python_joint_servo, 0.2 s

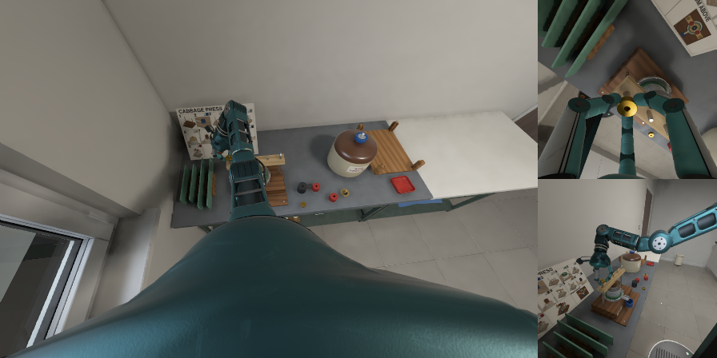R joints -5 49 51 41 -103 90, 606 119 251, 0 0 -100, 23 -97 0, 24, tips 0 -20 152, 16 9 151, -19 11 152. Torso joints 835. Base. Camera 97 -7 913, 49 -6 -87, -11 -99 0
arm.servo_j([-0.093, 0.859, 0.882, 0.709, -1.792, 1.576])
arm.gripper.move(0.024)
arm.move_thumb(0.000, -0.020, 0.152)
arm.move_index(0.016, 0.009, 0.151)
arm.move_middle(-0.019, 0.011, 0.152)
torso.move(0.835)
base.move(0.000, 0.000, 0.000)

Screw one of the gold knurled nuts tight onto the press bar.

arm.servo_j([-0.100, 0.719, 1.165, 0.644, -1.591, 2.049])
arm.gripper.move(0.009)
arm.move_thumb(0.000, -0.007, 0.146)
arm.move_index(0.002, 0.001, 0.143)
arm.move_middle(-0.001, 0.000, 0.142)
